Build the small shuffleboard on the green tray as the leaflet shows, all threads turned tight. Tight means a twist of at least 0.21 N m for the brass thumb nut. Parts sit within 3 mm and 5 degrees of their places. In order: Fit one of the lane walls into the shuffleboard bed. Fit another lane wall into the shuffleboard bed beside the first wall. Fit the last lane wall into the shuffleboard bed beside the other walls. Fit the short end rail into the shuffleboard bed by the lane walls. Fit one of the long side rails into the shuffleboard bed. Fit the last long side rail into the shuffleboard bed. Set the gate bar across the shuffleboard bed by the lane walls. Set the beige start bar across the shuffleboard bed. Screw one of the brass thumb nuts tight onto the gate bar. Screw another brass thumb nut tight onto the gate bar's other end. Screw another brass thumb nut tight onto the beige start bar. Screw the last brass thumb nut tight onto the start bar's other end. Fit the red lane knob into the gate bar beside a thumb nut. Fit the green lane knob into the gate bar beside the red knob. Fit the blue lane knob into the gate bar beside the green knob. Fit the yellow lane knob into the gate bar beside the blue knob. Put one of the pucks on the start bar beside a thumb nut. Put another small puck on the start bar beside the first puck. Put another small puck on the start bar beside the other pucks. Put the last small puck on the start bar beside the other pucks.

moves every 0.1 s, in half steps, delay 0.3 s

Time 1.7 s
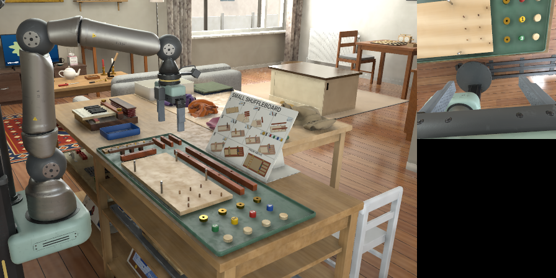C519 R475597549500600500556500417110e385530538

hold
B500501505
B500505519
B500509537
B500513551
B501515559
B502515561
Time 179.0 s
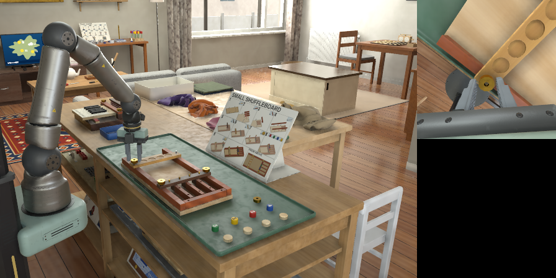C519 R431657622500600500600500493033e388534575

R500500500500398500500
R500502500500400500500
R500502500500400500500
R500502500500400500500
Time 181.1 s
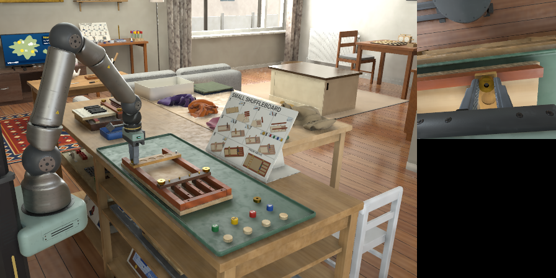C519 R431658623499600500453500588025e395535571

R500500500500604500500
R500500500500604500500
R500500500500604500500
R500500500500604500500
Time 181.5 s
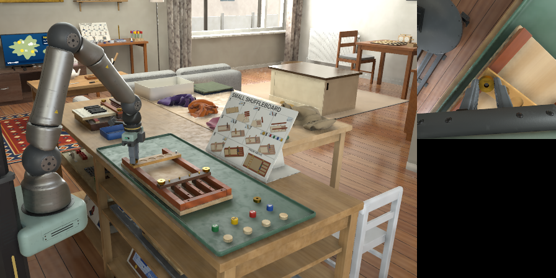C519 R431658622499600500530500595025e393534572

R500500500500604500500
R500500500500604500500
R500500500500604500500e487502512
R500500500500604500500
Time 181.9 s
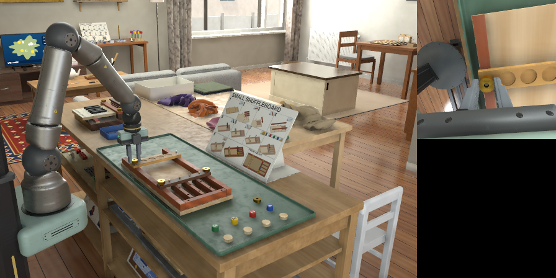C519 R431658622500600501590500544025e391534573

R500500500500604500500
R500500500500604500500
R500500500500604500500
R500500500500604500500
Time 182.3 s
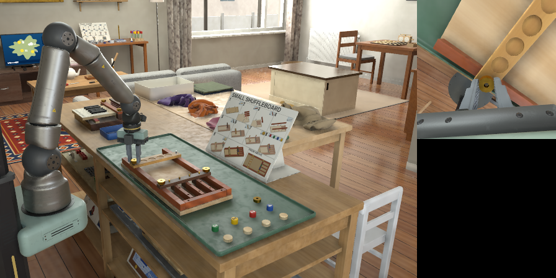C519 R431658622500600501594500466025e388534575

R500500500500604500500
R500500500501604502500
R500500500501604502500
R500500500500604500500
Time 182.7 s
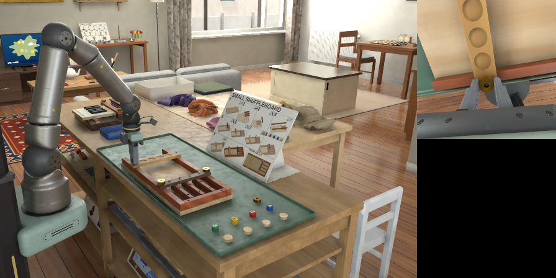C519 R431658622501600500540500408025e386535577

R500500500500604500500
R500500500500604500500
R500500500500604500500
R500500500500604500500
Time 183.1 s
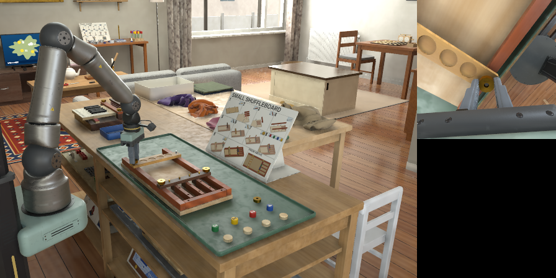C519 R431658623500600500461500408025e384535579

R500500500500602500500e483504517
R500500500500604500500
R500500500500604500500
R500500500500604500500
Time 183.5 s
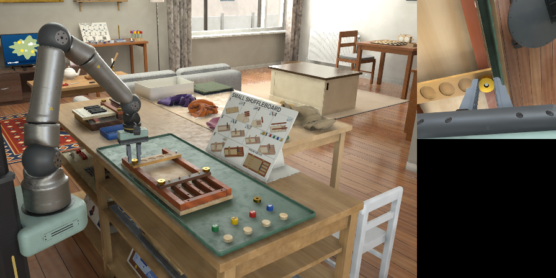C519 R431658623500600500407500464025e382535581

R500500500500604500500
R500502500500604500500e471512529
R500502500500604500500e452522550
R500502500500576500500e454522549
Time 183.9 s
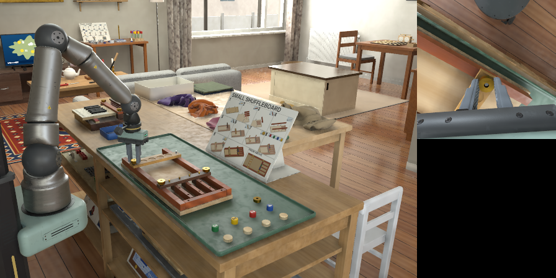C519 R431658623500600500409500542025e378536585

R500500500500536500500
hold
hold
R500502500500502500511
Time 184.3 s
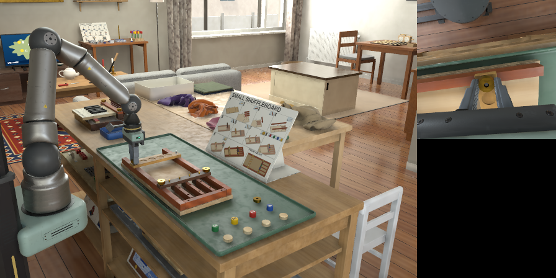C519 R431658623500600500451500587026e369540593

hold
hold
hold
hold
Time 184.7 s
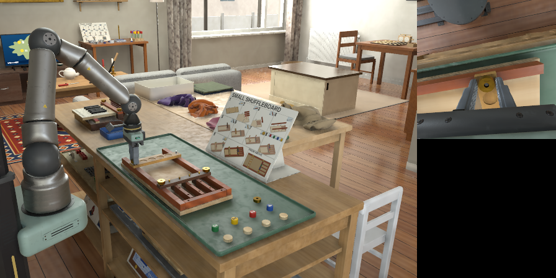C519 R431658623500600500453500588037e369540594

hold
R503470498500498500500e486494488
R512446493500488500500e480490480
R543458478500460500500e507496492
R577480463500430500507e547500500
R591492455500418500500e569500496
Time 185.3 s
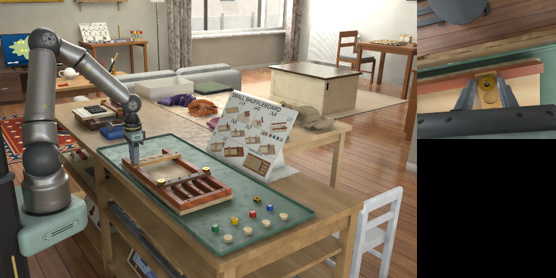C519 R431656622500600500453500588037e368540593

R593494454499416498500
R593498454499416498500
R591500455500416500500
R591500455500414500500
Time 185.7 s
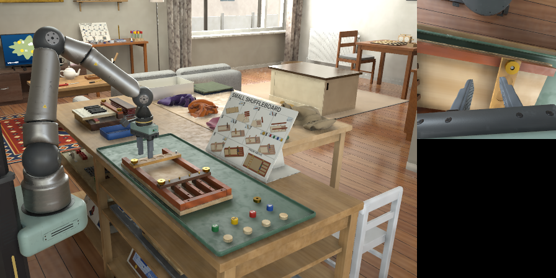C519 R445649615499600500419499558044e375539591

R594500456500414500500
R591500455500416500500
R591500455502416499500
R591500455502416499500
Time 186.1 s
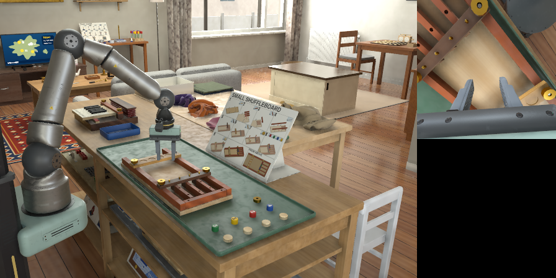C519 R466649606500600500400500496044e392541591

R593500454500416500500
R591500455500416500500
R591500455502416499500
R591500455502414499500
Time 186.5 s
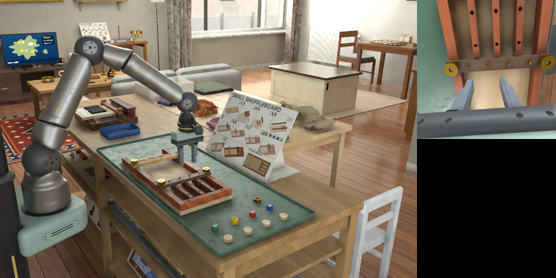C519 R487649596500600500423500436044e409546588

R591500455500416497500
R591502455500416497500
R593502454500416500500
R591506455500416500500
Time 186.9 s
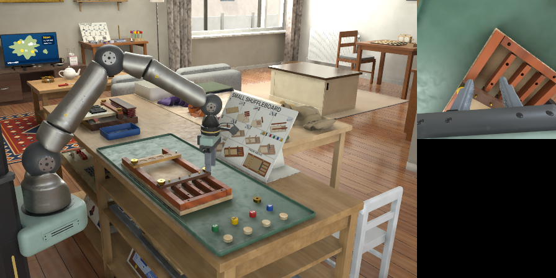C519 R508649586499600500478500402044e426553582

R590514456500418500500
R585528457499422498500
R577542463500430497500
R552550476502452499500
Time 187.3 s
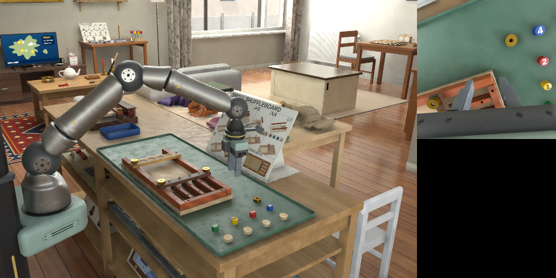C519 R529650576499600500542500409044e442565573

R528552487500474500500
R510532497
R503510500500498497500
hold
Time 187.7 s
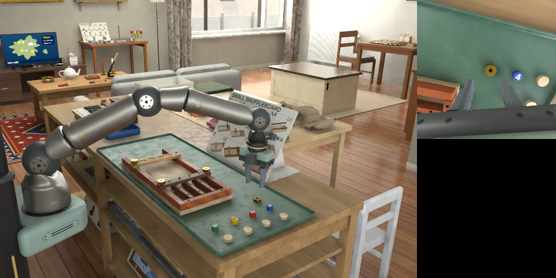C519 R545658568499600500581501441044e456583565

hold
R501524502
R501546502
R501546502
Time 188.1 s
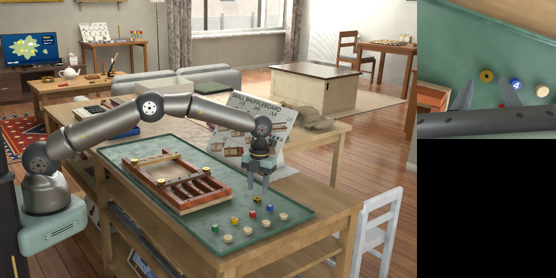C519 R546662568500600500584500445044e458586564

R500530500
R499518498
hold
R500500500
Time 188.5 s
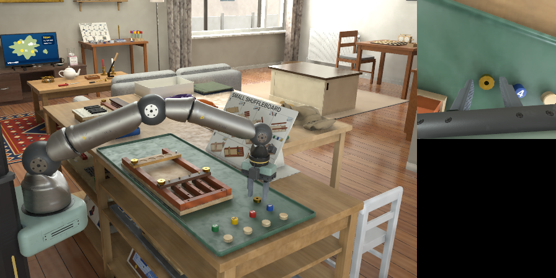C519 R546670568500600500584500445044e459589565

R500500500500500500460
R500500500500500500460
R500500500500500500475
hold
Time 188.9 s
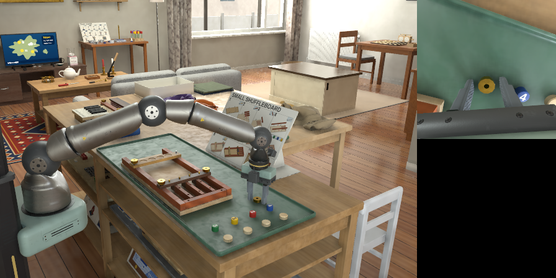C519 R546672568500600500583500445044e459589565

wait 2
R498468501500498500500
R496436505500494500500
R488416514500486500500
R478412524500472500500e472448516
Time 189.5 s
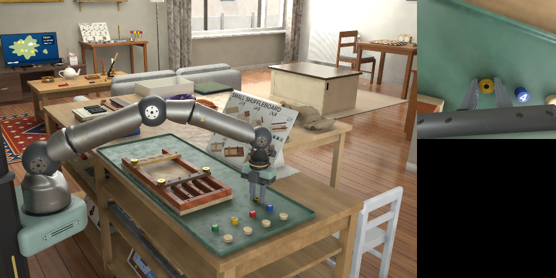C519 R546672568500600500584500445025e459589565

R462418540500454500500e463438520
R450434557498438501500e456432518
R440456564498426501500e453434517
R435472570500420500500
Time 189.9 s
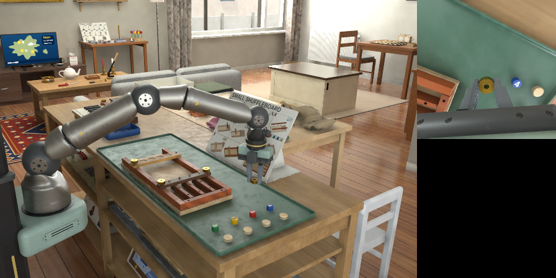C519 R543653572501600500592499460025e454580566

R433488574501416502500
R431496575501414502500
R431500575500414500500
R430498577500414500500
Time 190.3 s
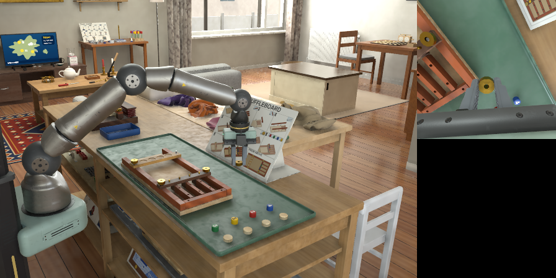C519 R529644587501600500599499517025e443565569

R431498575500414500500
R431500575500414500500
R431500575500414500500
R433500574500414500500
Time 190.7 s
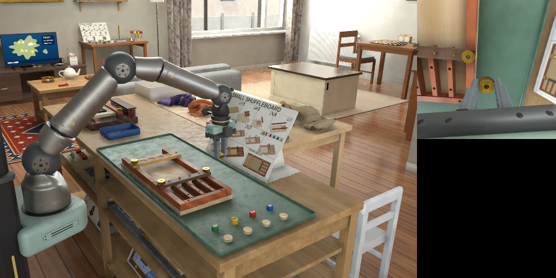C519 R513644604500600500566500575025e434556571

R431500575498414501500
R432498577500414500500
R431500575501414502500
R432500573501416502500
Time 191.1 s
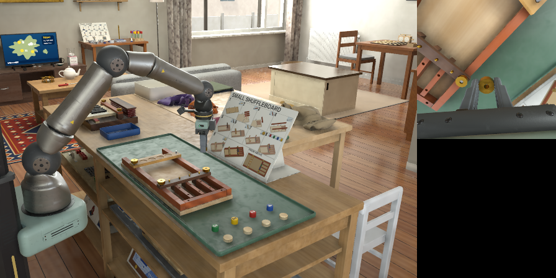C519 R497644620500600500505500600025e428552573

R441502565500426500500
R449504555498438501500e513508498
R452506550500442503500e542524476
R459508545501446502500e563540464
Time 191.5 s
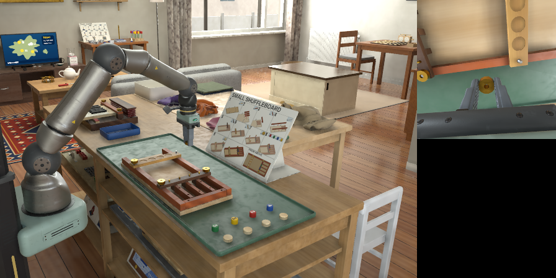C519 R482644637500600500443500582025e425550575

R465508540500454500500e565548467
R481504524502474499500e539532482
hold
R500500500501500502500
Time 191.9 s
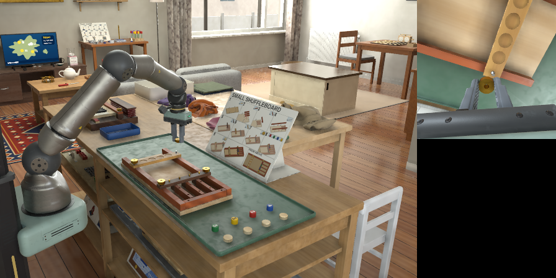C519 R472646647500600499413500550025e433555572

hold
R500500500
R498504501
R500524500e513512498
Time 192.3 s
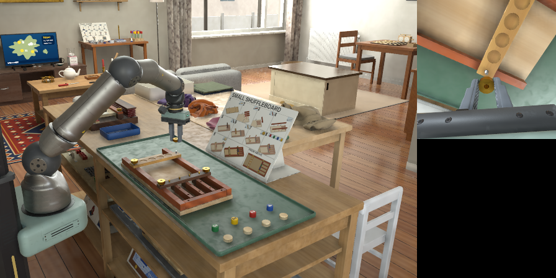C519 R470646649500600500410500543025e438559570

R499544498e526524495
R499546498e523524498
R500538500e512516503
R500526500e508510504
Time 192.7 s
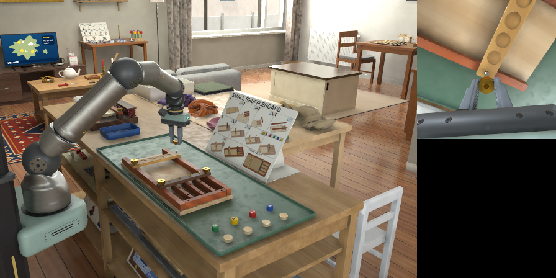C519 R470650649500600500410500543025e439561570

R500518500e504506502
Re501504502
R500502500499500498500
hold
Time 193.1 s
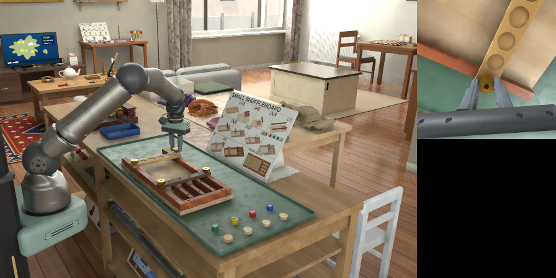C519 R470657649500600500410500543025e443565570

hold
R500502500500546500500
R500502500500590500500
R500502500499604498500
R500502500500604500500
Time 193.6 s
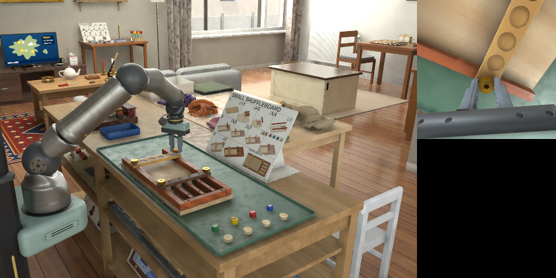C519 R470658649500600500410500543025e443565570

R500502500500604500500
R500502500499604498500
R500502500500604500500
R500502500500604500500e481488519
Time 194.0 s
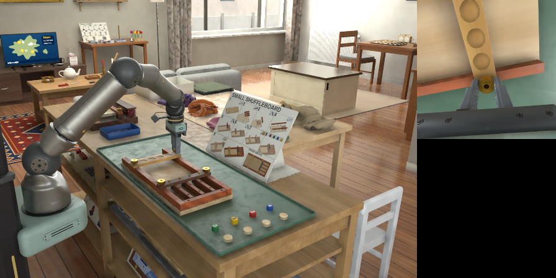C519 R470658649500600500463500593025e438560574

R500502500500604500500
R500502500500604500500
R500502500500604500500
R500502500500604500500
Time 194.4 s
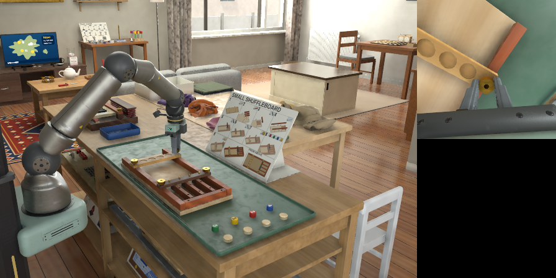C519 R470658649500600500542500591025e432557579

R500502500500604500500
R500502500500604500500
R500502500500604500500
R500502500500604500500
